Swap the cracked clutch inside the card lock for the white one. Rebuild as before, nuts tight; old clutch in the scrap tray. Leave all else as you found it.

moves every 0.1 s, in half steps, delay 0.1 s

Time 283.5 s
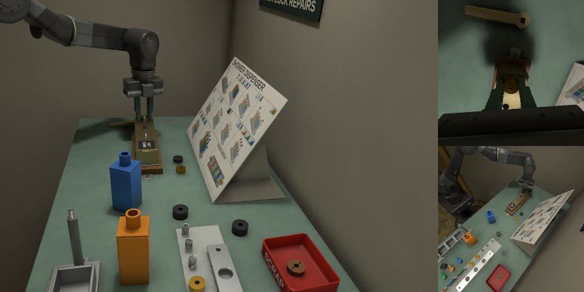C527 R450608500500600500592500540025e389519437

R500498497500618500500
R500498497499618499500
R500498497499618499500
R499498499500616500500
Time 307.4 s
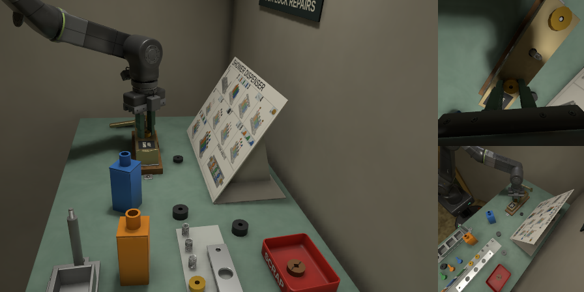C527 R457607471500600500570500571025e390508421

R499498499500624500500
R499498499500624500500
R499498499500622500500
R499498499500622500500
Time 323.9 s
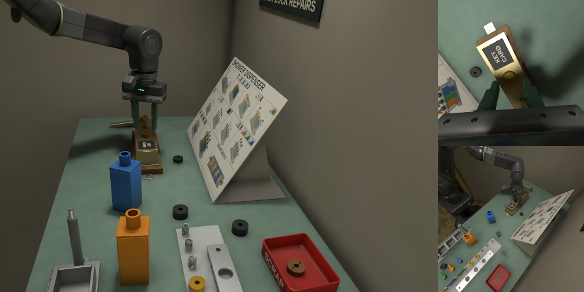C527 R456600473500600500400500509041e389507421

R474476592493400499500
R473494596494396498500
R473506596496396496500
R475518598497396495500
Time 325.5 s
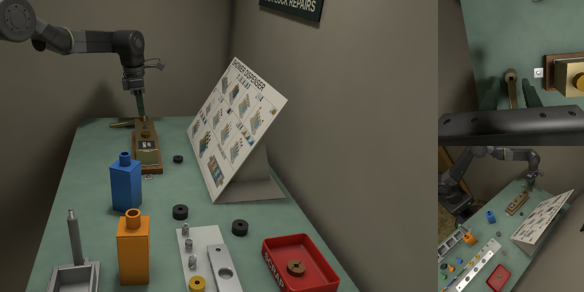C527 R443613526513599504524500403038e383532451

R506542500
R504540498
R501530499
R501520499500500500462
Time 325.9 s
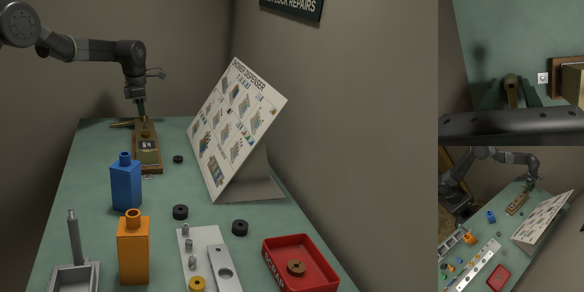C527 R444622527513599503523500403038e385535453

R501510499
hold
hold
hold
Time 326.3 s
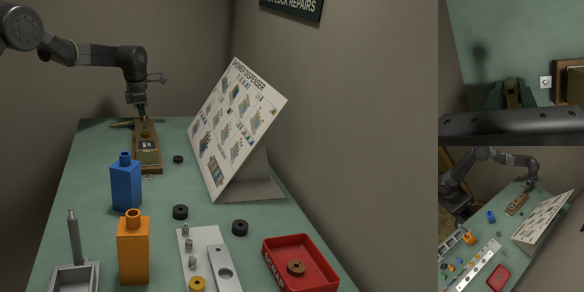C527 R444624527513599503523500403025e385537454

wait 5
R497496497
hold
hold
hold
R500478497
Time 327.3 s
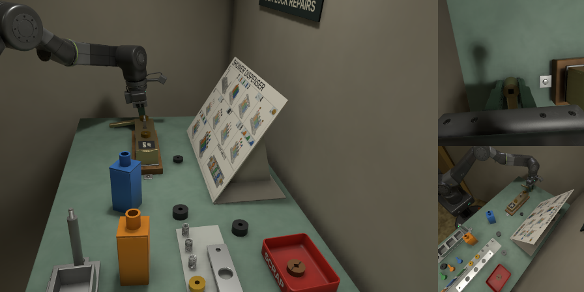C527 R444624527513599503523500403025e385536454

R500456494
R502432480
R505420464500500503500
R512418441499500507500
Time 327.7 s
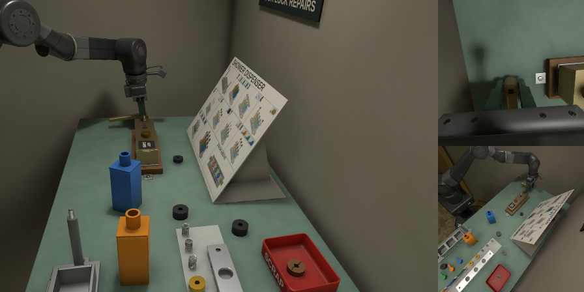C527 R444616525513599503524500403025e384532451

R515426423498500509500
R519436410498500509500
R518446401498502509500
R520460400496502510500
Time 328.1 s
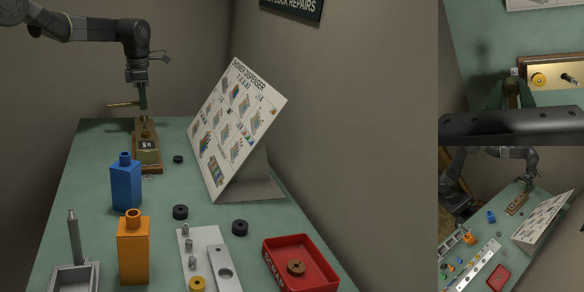C527 R448601511508600502524501403025e385520440

R520472403496500510500
R515484417498500509500
R512492436498502506500
R506496463
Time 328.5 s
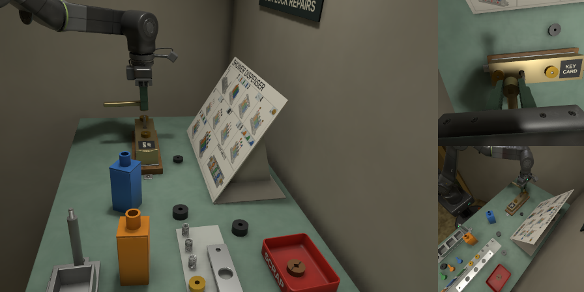C527 R452595491501600501523501403025e387511428

hold
hold
hold
hold
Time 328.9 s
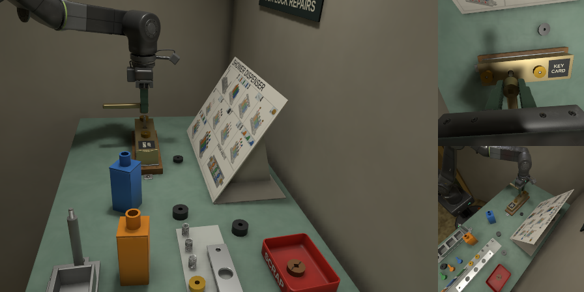C527 R453595487500600500522500403025e388510426

hold
R499504499
R497512497
R497518497
R500518497
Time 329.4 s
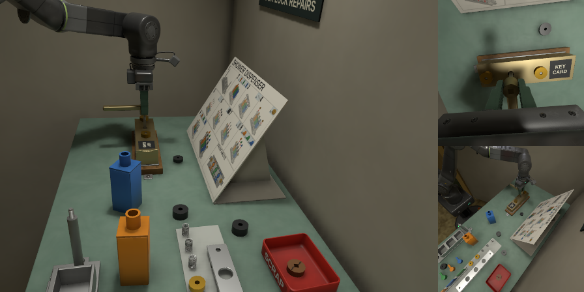C527 R453597487500600500522500403025e388510427

R500520497
R498520496
R497512497
hold
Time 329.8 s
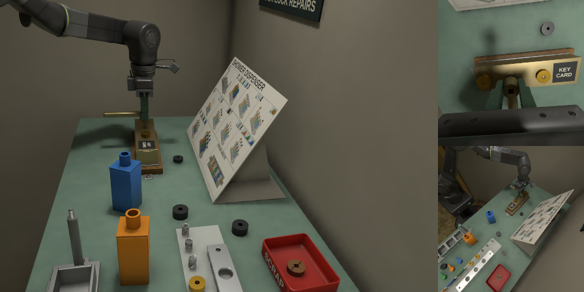C527 R453601486500600500522500403025e388511428

hold
hold
R499510499
R499522499
R497526497
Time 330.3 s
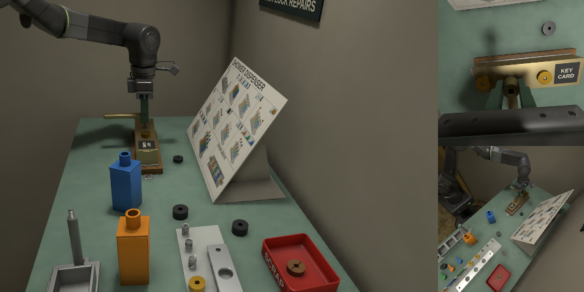C527 R453604487500600500522500403025e389512428

R497520497
R497510497
hold
hold
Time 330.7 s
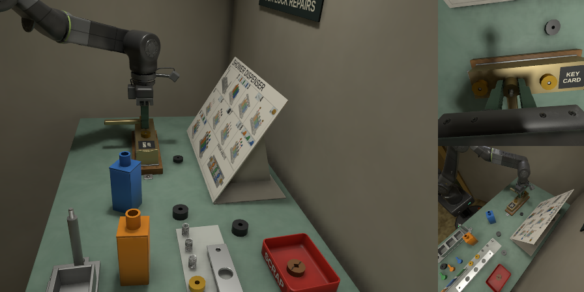C527 R453607487500600500522500403025e390513429

R497498497501500501514
hold
R497498497500500500500
hold
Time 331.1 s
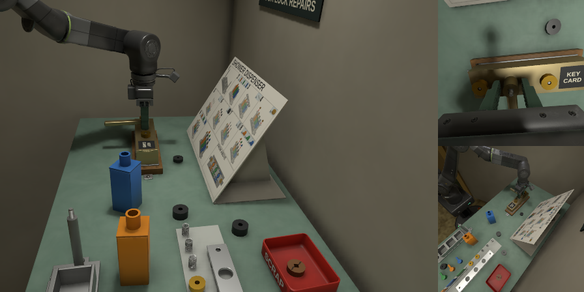C527 R453607487500600500522500403039e390513429

hold
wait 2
R500476497
R500452497
R500428497500498500500
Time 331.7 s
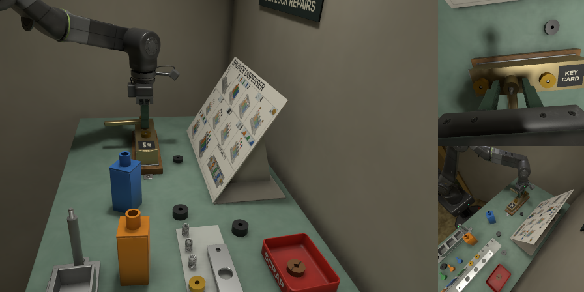C527 R453604487500600500522500403039e389512429

R504422493500490500504
R522444482500460500500
R541482469500428500500
R555514463500408500500
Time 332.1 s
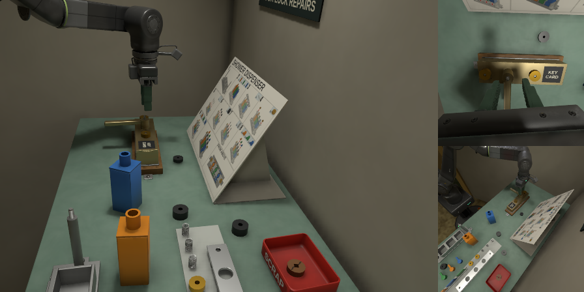C527 R458592483500600500549500413043e390510425

R556528461500402500500
R554538460500402500500
R554546460500402500500
R554554460500402500500
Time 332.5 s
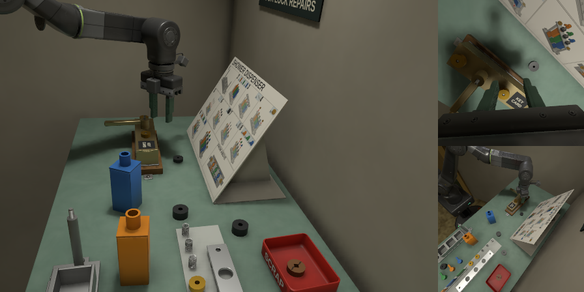C527 R470600476500600500594500466043e398514424

R552558463500406500500
R543556466501420499500
R534550474501438499500
R516528485501466499500
